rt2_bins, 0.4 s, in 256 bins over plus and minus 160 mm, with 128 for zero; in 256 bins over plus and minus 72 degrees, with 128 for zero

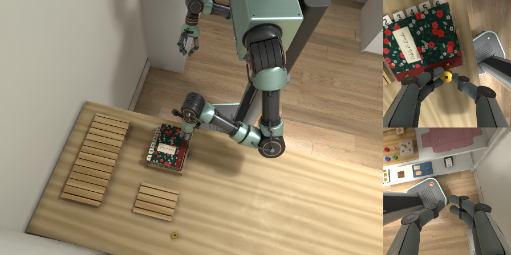R 275 -149 83, 12 38 -92, 91 -42 -6, 8, tips 0 -13 146, 12 12 146, -12 12 147. L 299 306 112, 1 2 -100, -61 -79 -3, 13, tips 0 16 145, 12 -14 146, -12 -14 146. Base. Camera 380 802 1245, -8 -42 -90, -100 7 5

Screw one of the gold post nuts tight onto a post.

0 128 128 128 128 128 128 239 128 128 128 128 128 128 128 128 128 132 124 122 128 128 128 255 128 128 128 128 128 128 128 128 128 128 128 128
